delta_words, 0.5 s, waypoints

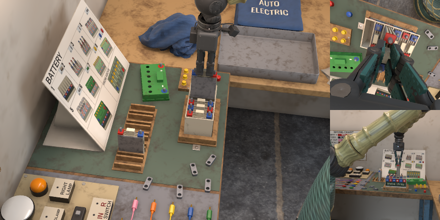R 133 914 1106, 1 100 0, -15 0 -99, 12. Camera 1133, 1 70 71, 100 -2 0

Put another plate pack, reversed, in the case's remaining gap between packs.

R left 1 down 51 near 1 tipaway 0 close 12
